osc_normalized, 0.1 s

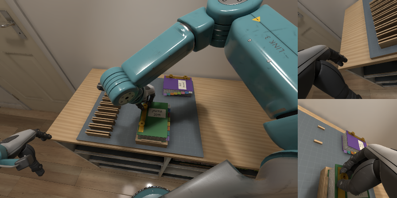R 447 -129 120, 0 0 -100, 49 -87 0, 13, tips 15 32 124, 23 59 126, 6 60 125. L 411 236 102, -8 0 -100, -100 0 8, 96, tips 15 12 123, 21 -106 124, 4 -106 125. Base. Head -23 50. Camera 176 -31 508, 59 -25 -77, -39 -92 0

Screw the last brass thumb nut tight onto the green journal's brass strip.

[0.000, 0.000, 0.000, 0.000, 0.000, 0.000, 1.00, 0.000, -0.025, 0.012, 0.005, 0.009, 0.006, 0.002, 0.010, 0.006, 0.000, 0.000, 0.000, 0.000, 0.000, 0.000, -1.00, 0.000, 0.000, 0.000, 0.000, 0.000, 0.000, 0.000, 0.000, 0.000, 0.000, 0.000, 0.000, 0.000, 0.000]
